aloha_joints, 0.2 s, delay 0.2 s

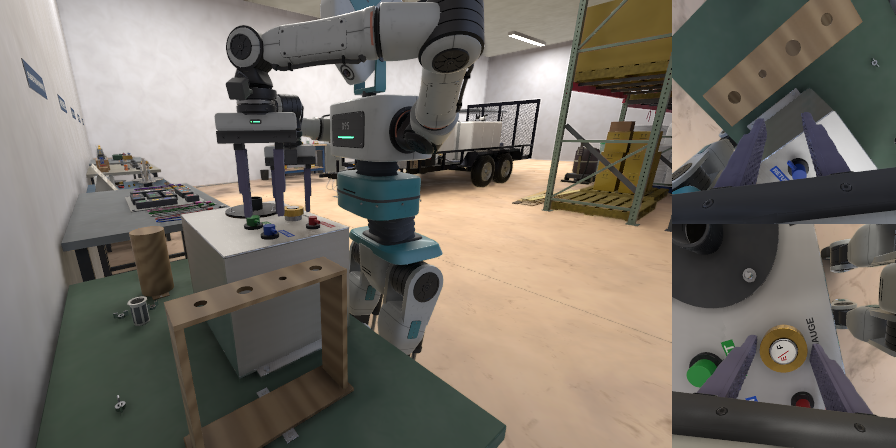R joints 97 7 -86 104 -82 93 -158, 334 43 325, 0 0 -100, -97 24 0, 69. L joints 130 50 -123 97 -66 87 -69, 462 290 389, 0 0 -100, 95 -33 0, 47. Torso joints 400. Base. Camera 576 847 522, -40 -87 -28, -91 42 -2
[2.274, 0.872, -2.139, 1.701, -1.145, 1.523, -1.212, 0.36, 1.695, 0.114, -1.496, 1.822, -1.428, 1.626, -2.752, 0.54, 0.400, 0.000, 0.000, 0.000]

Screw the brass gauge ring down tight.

[2.274, 0.872, -2.139, 1.701, -1.145, 1.523, -1.212, 0.36, 1.696, 0.113, -1.495, 1.821, -1.428, 1.627, -2.758, 0.23, 0.400, 0.000, 0.000, 0.000]
